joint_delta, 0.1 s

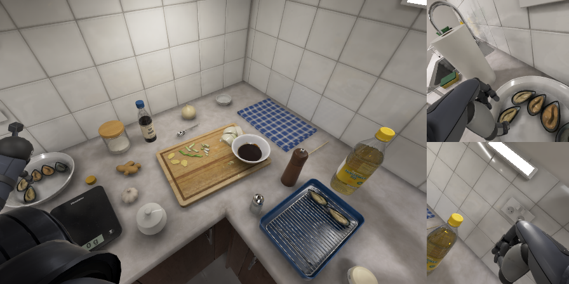R joints 78 70 -73 121 34 -70 69, 585 -329 317, 40 -8 -91, 89 -20 40, 0, tips 21 44 80, 17 48 125, 6 44 74, -10 40 66, -22 39 60. L joints -33 45 49 92 12 -95 107, 176 760 84, 14 20 -97, 74 -68 -4, 29, tips 15 -16 124, 15 -77 126, 6 -43 74, -10 -40 66, -22 -39 59. Torso joints 847. Base. Head 25 46. Camera 122 33 650, 63 30 -72, 42 -91 0

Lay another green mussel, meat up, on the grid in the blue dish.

Rt500500500i500499500m500500501r500500500l500500500 L547517455426498485525501t500500500i500500500m500500500r500500500l500501499 B500500500 E500500
